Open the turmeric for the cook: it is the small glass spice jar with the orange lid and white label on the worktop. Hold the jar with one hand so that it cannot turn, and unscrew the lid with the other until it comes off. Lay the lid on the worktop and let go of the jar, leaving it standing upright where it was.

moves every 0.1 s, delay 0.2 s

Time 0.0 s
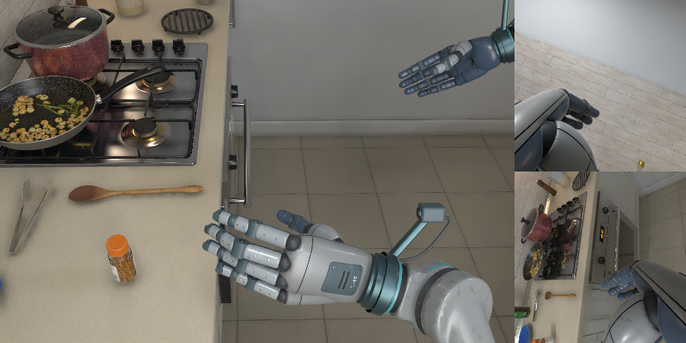C543 R573624443412522457479563575093t515490622i521603619m504605623r487605619l472601598e698625469 L499606340429517569565553554093t515510622i521397619m504395623r487394619l472398598e582659256

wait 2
Li501500500r500508502l500502501
Li502500500m501500500r500536501l501519507
Lm502500500r501558485l504543503
Li502500500r503562465l509561482
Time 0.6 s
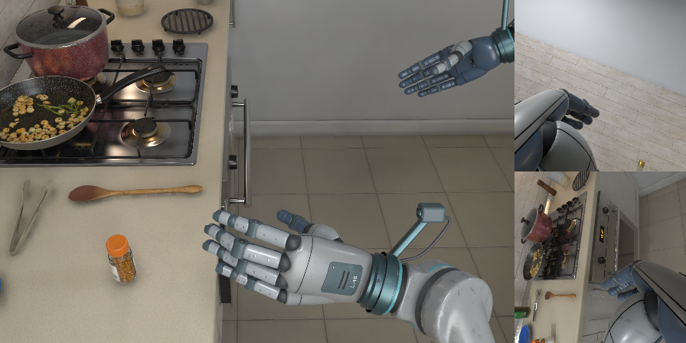C543 R573624443412522457479563575093t515490622i521603619m504605623r487605619l472601598e698625469 L499606340429517569565553554093t515510622i521397619m504395623r487396620l472399599e582659256

Lr504541461l509550468
Lr503518471l507528470
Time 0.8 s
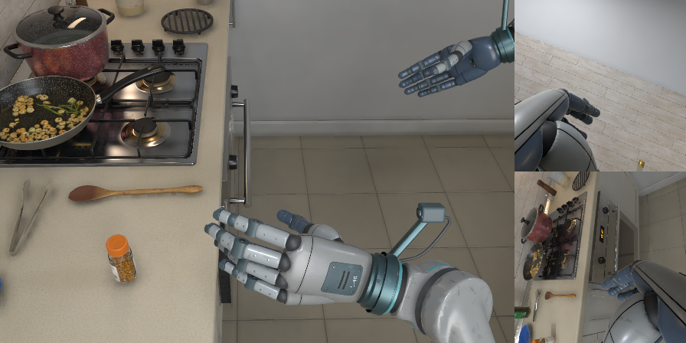C543 R573624443412522457479563575093t515490622i521603619m504605623r487605619l472601598e698625469 L499606340429517569565553554093t515510622i523397619m504395623r487415622l472408603e582659256

Lr501505486l503508483
Ll502502494
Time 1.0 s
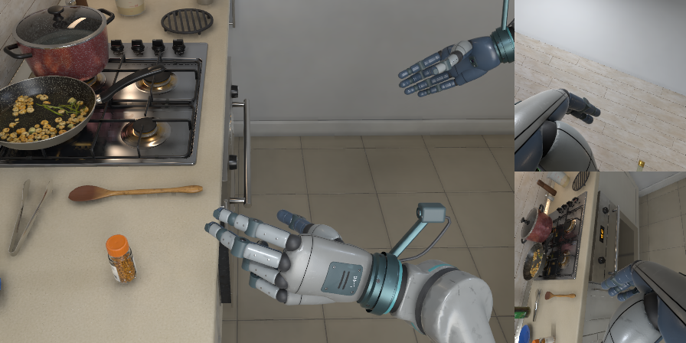C543 R573624443412522457479563575093t515490622i521603619m504605623r487605619l472601598e698625469 L499606340429517569565553554093t515510622i524397619m506395623r490463593l479459589e582659256

R497502499 L498502502499500500500
R492505496502499501500 L495505504497501499500r500500498l501500498
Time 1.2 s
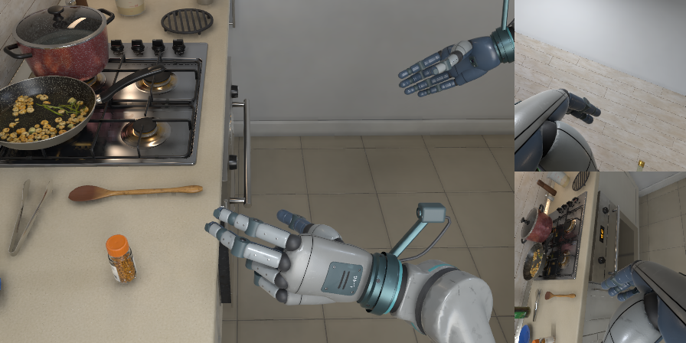C543 R573624443412522457479563575093t515490622i521603619m504605623r487605619l472601598e698625469 L499606340429517569565553554093t515510622i524397619m506395623r491468581l481467574e582659256

R482511492504498501500 L488510509494501497500l501500499
R472518488506496502500 L481517514491501496500
